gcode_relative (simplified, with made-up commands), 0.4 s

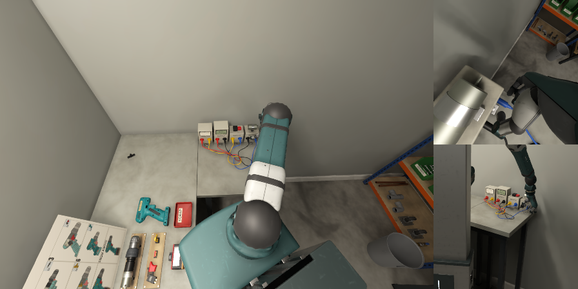R 523 -419 33, 43 41 -81, -40 -72 -57, 26, tips 16 18 106, 16 75 107, 6 43 71. Base. Camera 6 138 950, 53 -28 -80, -47 -88 0

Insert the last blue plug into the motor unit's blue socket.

G91 G1 X-1.4 Y-0.5 Z2.3 A0.0 B0.0 C0.0 S25.4
M100 (middle) 0.0 0.1 0.9
